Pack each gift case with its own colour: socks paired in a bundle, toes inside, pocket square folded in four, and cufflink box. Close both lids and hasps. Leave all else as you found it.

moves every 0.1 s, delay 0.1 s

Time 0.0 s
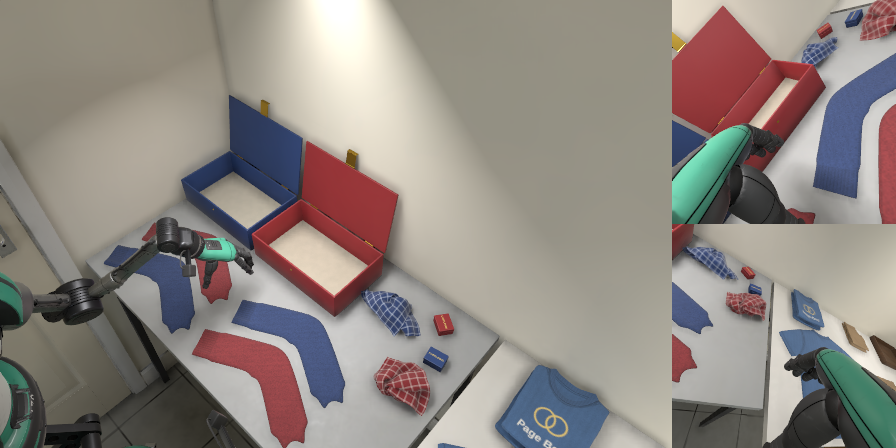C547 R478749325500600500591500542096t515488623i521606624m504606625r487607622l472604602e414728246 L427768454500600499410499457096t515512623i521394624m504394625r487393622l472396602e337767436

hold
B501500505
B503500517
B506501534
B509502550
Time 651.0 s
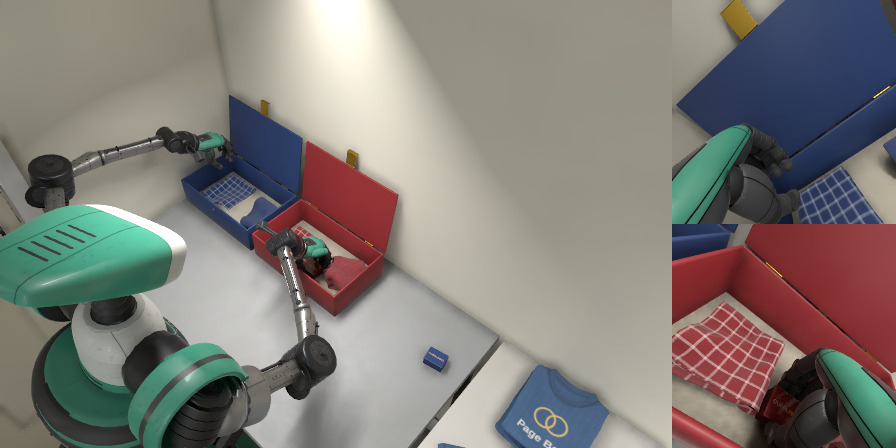C547 R478795487500600500568500574036t515519624i520570626m504570625r488569621l472567609e482753386 L407766570517597518434525429022t515472624i521435625m504434626r487434621l473432610e326708483

hold
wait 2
Rt500512498i500495499m500496499r500498499
Rt500504500i500498500m500499500r500499500
Rt500499500i500501500m500501500r500501500l500501500
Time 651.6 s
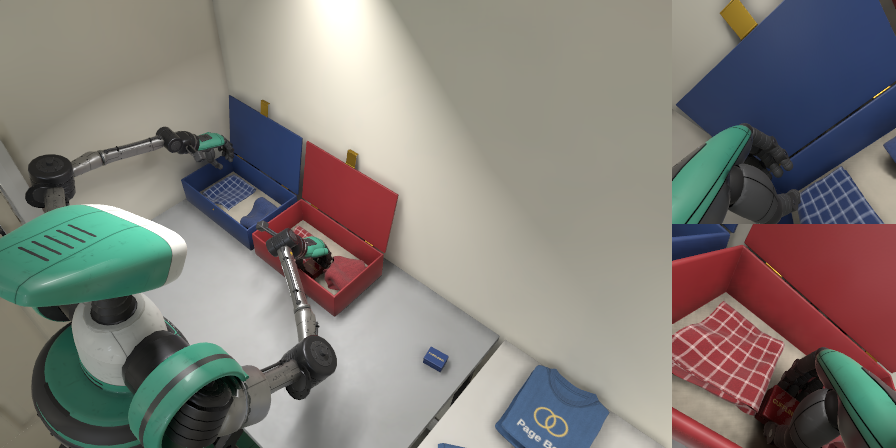C547 R478795487500600500568500574038t516518625i520571626m504570625r488569622l472567609e482753386 L407766570517597518434525429022t515472624i521435625m504434626r487434621l473432610e326708483

Rt500499500i500501500m500501500r500502500l500502500
Rt500499500i500502500m500502500r500502500l500503500
Rt500498500i500502500m500503500r500503500l500503500
Rt500495500i500507500m500506500r500507500l500507500
Ri500507500m500507500r500508500l500512500
Rt500499499
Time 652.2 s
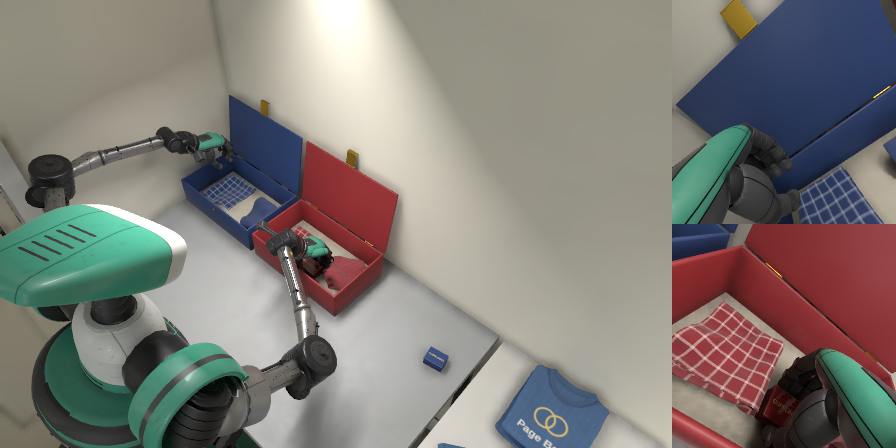C547 R478795487500600500568500574047t515514625i520576626m504576625r488576622l472574610e482753386 L407766570517597518434525429022t515472624i521435625m504434626r487434621l473432610e326708483

hold
Rt500501500i501500500
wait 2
R500499500
R499497500
R499493500
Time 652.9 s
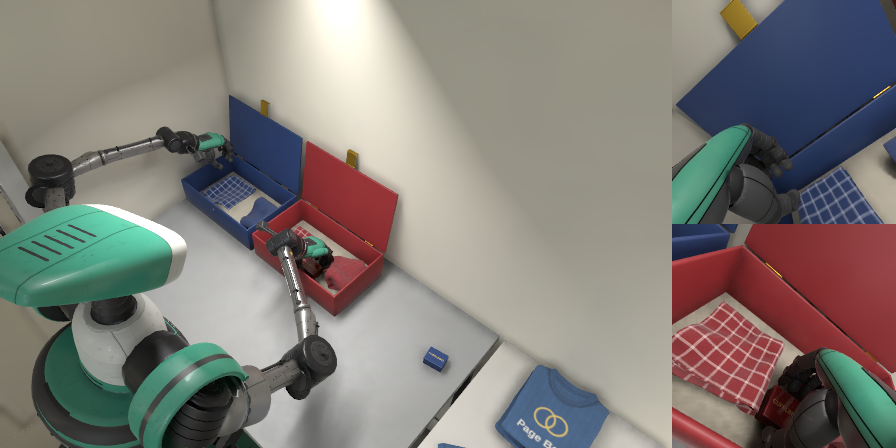C547 R478795487500600500568500574050t515514625i521579626m504579625r488579621l472581610e482753386 L407766570517597518434525429022t515472624i521435625m504434626r487434621l473432610e326708483

R499489501
R499485501
R499481501
R500478501
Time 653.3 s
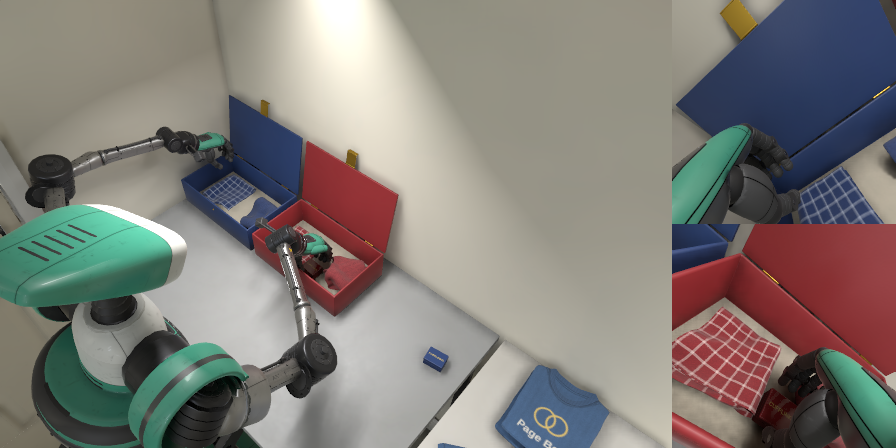C547 R478791487500600500568500573050t515514625i521579626m504579625r488579621l472581610e483752386 L407766570517597518434525429022t515472624i521435625m504434626r487434621l473432610e326708483

R501476500
R501474500
R502473500
R502473499
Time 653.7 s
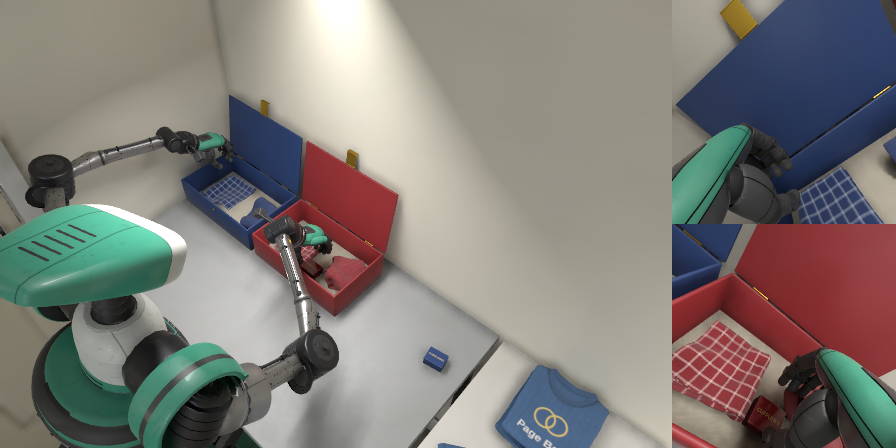C547 R478782488500600500568500573050t515514625i521579626m504579625r488579621l472581610e484749388 L407766570517597518434525429022t515472624i521435625m504434626r487434621l473432610e326708483

R503476497
R502484498
R501494499
hold
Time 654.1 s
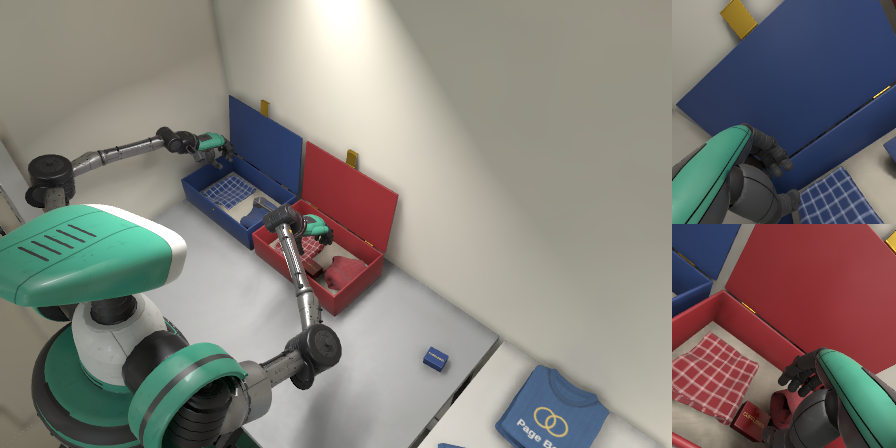C547 R479772487500600500568500574050t515514625i521579626m504579625r488579621l472581610e485746389 L407766570517597518434525429022t515472624i521435625m504434626r487434621l473432610e326708483

hold
hold
R502496495 L502497495500501500500t500503500i500497500m500497500r500497500l500497500
R505492490501500499500e509498492 L504494489t500508500i500492500m500492500r500492500l500492500
R508488485502500498500 L506491484501502499500t500513500i500487500m500487500r500487500l500487500
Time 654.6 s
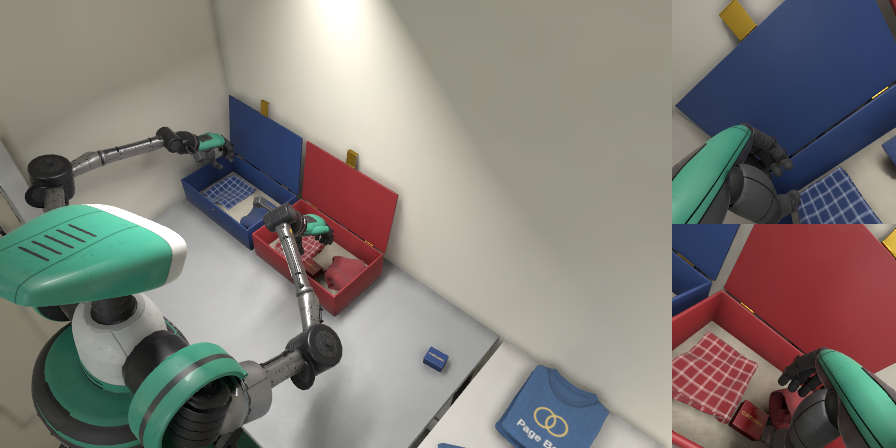C547 R480771486500600500568500573050t515514625i521579626m504579625r488579621l472581610e485746389 L407766569518597518434525429026t515473624i521433625m504432626r487432622l473430610e326708483

R509486482503500498500 L507489482501503499500t500516500i500484500m500485500r500485500l500484500
R510485479502500498500 L509488479501503499500t500518500i500483500m500484500r500483500l500484498
R511484478502500498500 L510488477501504500500t500513500i500488500m500488500r500487500l500489498
R513485476503500497500 L512489475501505500500r500493500
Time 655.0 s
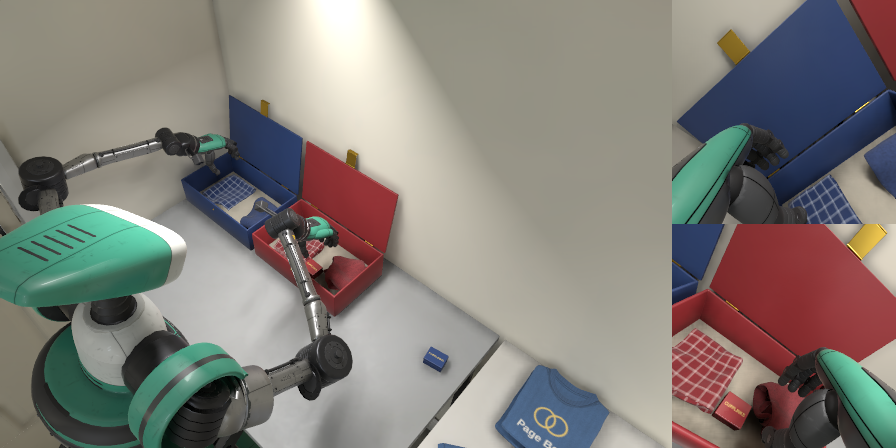C547 R484766479503600504568495573050t515514625i521579626m504579625r488579621l472581610e490746383 L410762561519596519432527432065t515493624i521413625m504413626r487412622l472410609e322708481

R514487473503500497500 L514489474500505500500
R516491471503500497500 L516491473500505500500
R517495470503500498500 L518494472500506500500
R518498468502500497500e516501465 L521497472500507500500
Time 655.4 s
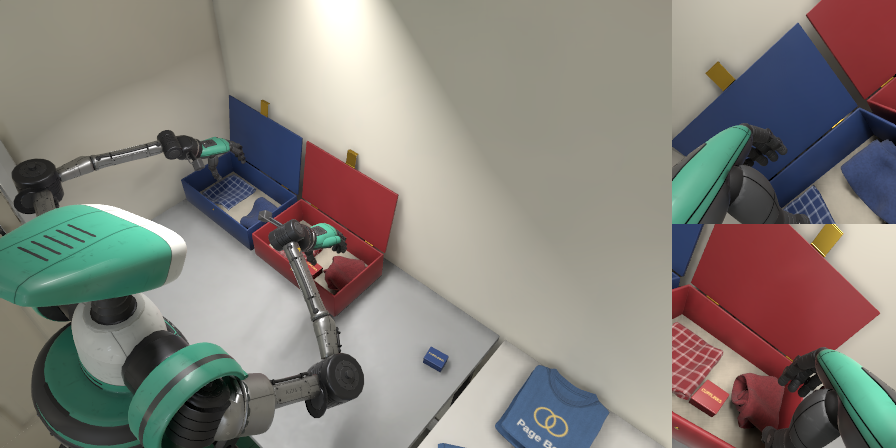C547 R489761468508599509567489573050t515514625i521579626m504579625r488579621l472581610e496747373 L416758550520596518427527437073t515498624i521409625m504409626r487408622l472407608e320708479

R519498467502500497500 L523498472500508500500
R520497465503500497500 L524499471500508500500
R521498464503500498500 L524500471500508500500
R522498464503500498500 L525500470500509500500e507494505
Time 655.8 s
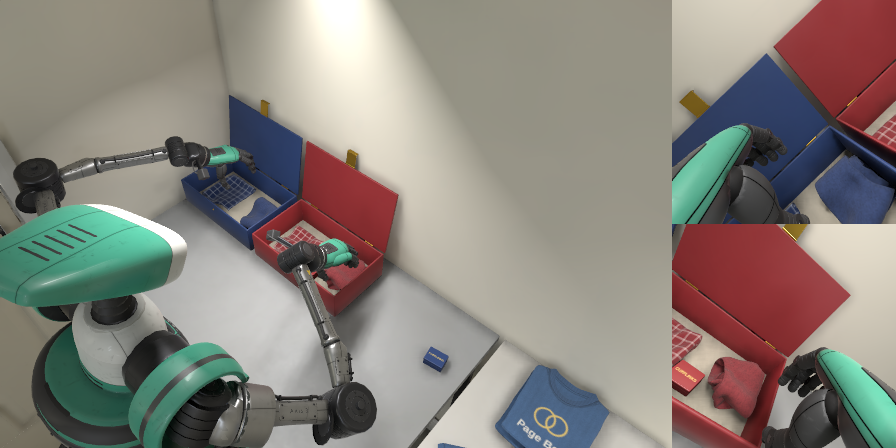C547 R497760455512598513567482572050t515514625i521579626m504579625r488579621l472581610e502748358 L426758539522596516421527445073t515498624i521409625m504409626r487408622l472407608e320708480

R522498464503500497500 L526500470500509500500
R522498463503500497500 L527500471500509500500
R522499463503500498500 L527501471500510500500
R523499464502501498500e502479448 L526500471500510500500
